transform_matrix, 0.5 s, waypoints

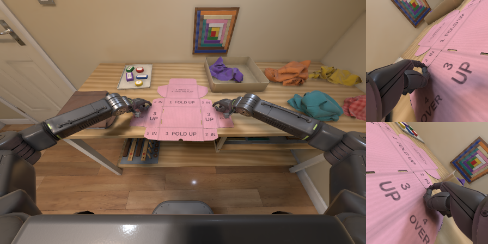R 579 -201 799, 13 4 -99, 93 34 14, 0, tips 28 66 79, 23 93 102, 4 34 54, -8 32 49, -19 31 46. L 586 210 798, 14 -5 -99, -94 32 -15, 0, tips 27 -66 79, 23 -93 102, 5 -34 54, -8 -32 50, -19 -32 46. Base. Head 0 52. Camera 129 0 1292, 61 0 -79, 0 -100 0
right matrix: -0.346 0.929 0.132 0.579 0.938 0.343 0.044 -0.201 -0.004 0.139 -0.990 0.799; gripper: 0.000; thumb: 0.028 0.066 0.079; index: 0.023 0.093 0.102; middle: 0.004 0.034 0.054; ring: -0.008 0.032 0.049; little: -0.019 0.031 0.046
left matrix: -0.326 -0.935 0.138 0.586 -0.945 0.323 -0.048 0.210 0.000 -0.146 -0.989 0.798; gripper: 0.000; thumb: 0.027 -0.066 0.079; index: 0.023 -0.093 0.102; middle: 0.005 -0.034 0.054; ring: -0.008 -0.032 0.050; little: -0.019 -0.032 0.046
base: 0.000 0.000 0.000
head: 0.000 0.907

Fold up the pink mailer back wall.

right matrix: -0.354 0.926 0.130 0.534 0.935 0.351 0.045 -0.197 -0.004 0.138 -0.990 0.798; thumb: 0.027 0.066 0.079; index: 0.025 0.090 0.103; middle: 0.004 0.033 0.055; little: -0.018 0.031 0.046
left matrix: -0.330 -0.935 0.131 0.531 -0.944 0.326 -0.046 0.213 0.000 -0.139 -0.990 0.796; index: 0.025 -0.089 0.103; ring: -0.008 -0.031 0.050
